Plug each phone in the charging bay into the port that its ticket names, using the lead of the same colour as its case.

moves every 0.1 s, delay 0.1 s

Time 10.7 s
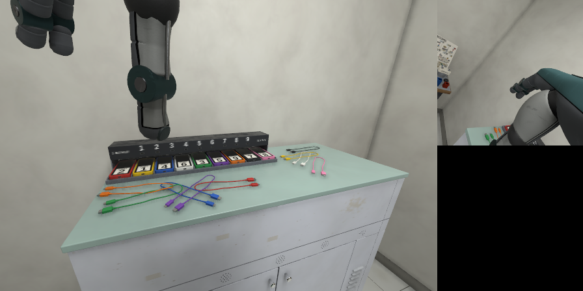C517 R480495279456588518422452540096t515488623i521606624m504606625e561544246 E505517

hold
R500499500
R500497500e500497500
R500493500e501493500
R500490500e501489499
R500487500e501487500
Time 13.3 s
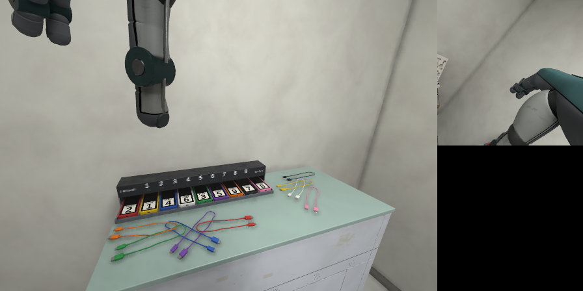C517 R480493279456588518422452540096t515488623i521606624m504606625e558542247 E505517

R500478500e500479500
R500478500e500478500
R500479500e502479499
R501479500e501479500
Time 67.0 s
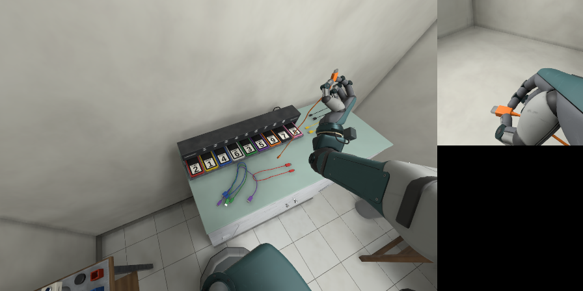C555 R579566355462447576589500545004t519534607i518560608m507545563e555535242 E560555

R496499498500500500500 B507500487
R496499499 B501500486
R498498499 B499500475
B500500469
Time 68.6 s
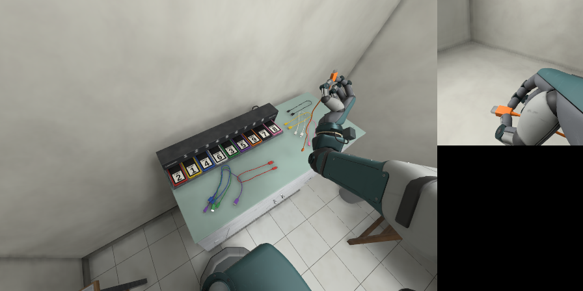C555 R579566356462447576589500545004t519534607i518560608m507545563e556535243 E560555

R525500510500504500500
R538500516500506500500
R546500518500507500500
R549500518500507500500
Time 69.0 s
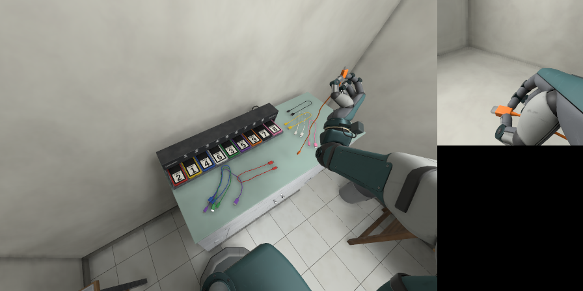C555 R593566362467447578592500538004t519534607i518560608m507545563e561538248 E560555

R550500518500507500500
R551499518500507500500
R552499518500507501500
R551500517499506501500
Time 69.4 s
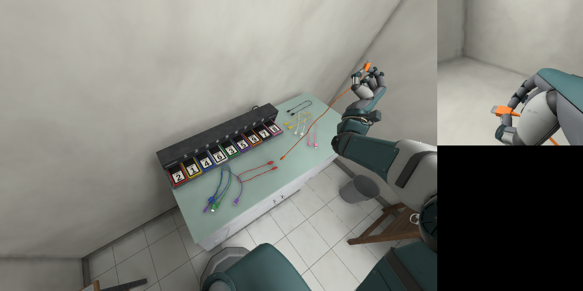C555 R614566370475447581596499529004t519534607i518560608m507545563e568545256 E560555

R551500517499506500500
R551500517500506500500
R550500517500505500500
R542500514500504501500
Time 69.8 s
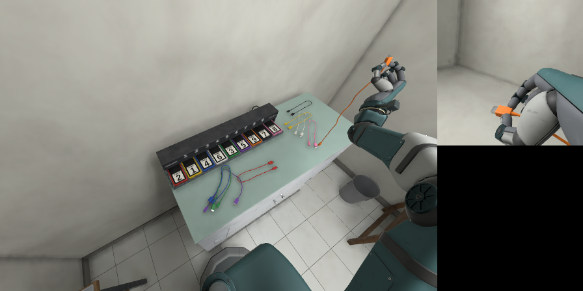C555 R634566378482447583598499521004t519534607i518560608m507545563e577554263 E560555

R531500508500503501500
R516500503
R505502500
R500502498
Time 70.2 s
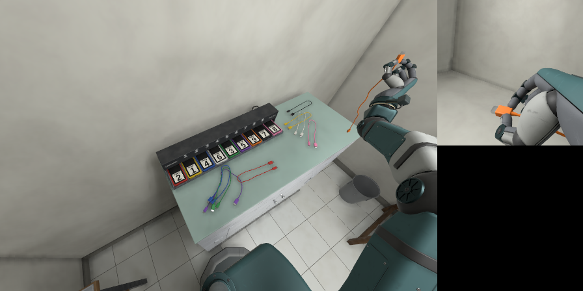C555 R642566381484447583598500519004t519534607i518560608m507545563e581558266 E560555

R499502498t501521485i504480487
R499502499
R498503500
R498503500
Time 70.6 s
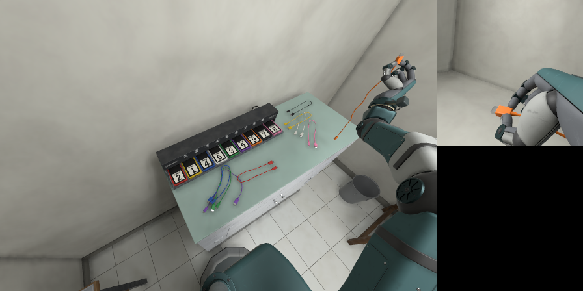C555 R641567381484447583598500519004t518534607i518560608m507545563e581558266 E560555

R497503499
R497503499500500500500
R497503499
R497504500
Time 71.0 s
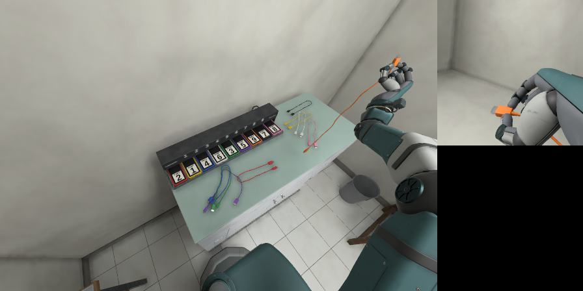C555 R640569381484447583598500519004t518534607i518560608m507545563e580558266 E560555

R497504500500500500500
R496505499
R495505499500499500500
R494507499
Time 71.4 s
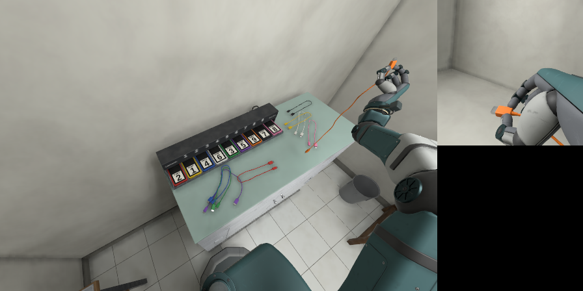C555 R639571380483447583598500520004t518534607i518560608m507545563e580558266 E560555

R493508499
R492510499500499500500
R490512499500499500500
R483513498499498500500
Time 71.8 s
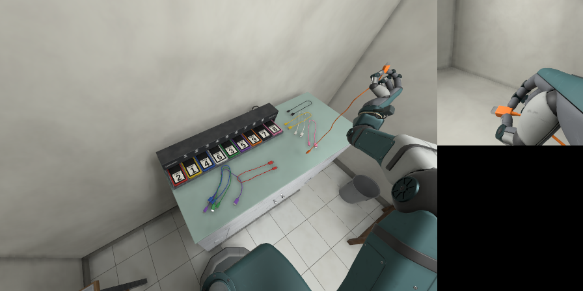C555 R635575380482447583598500521004t518534607i518560608m507545563e579559267 E560555

R474513497497498499500
R463515495496497499500
R454518494495496499500
R451520494494495498500
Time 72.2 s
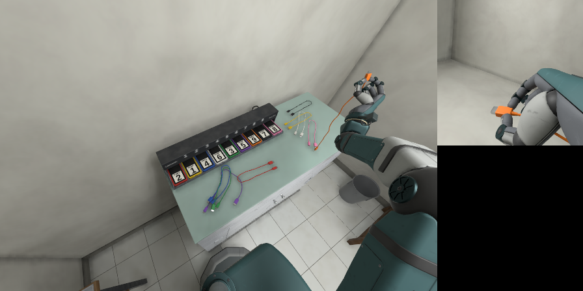C555 R621582378478452585597500526004t518534607i518560608m507545563e574555266 E560555

R451522496494495498500
R454526498492495498500
R459532500489496497500
R468540504485498495500
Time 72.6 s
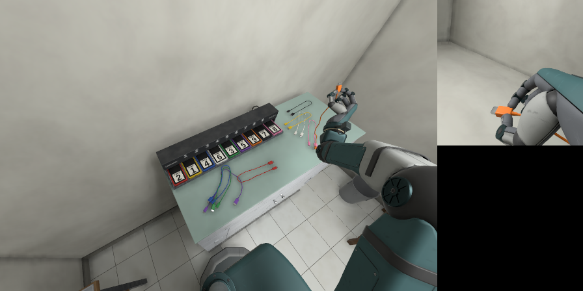C555 R602594376471464588595501532004t518534607i518560608m507545563e568552265 E560555

R478546508482499494500
R483549510481499493500
R484549510480499493500
R484550510479498492500
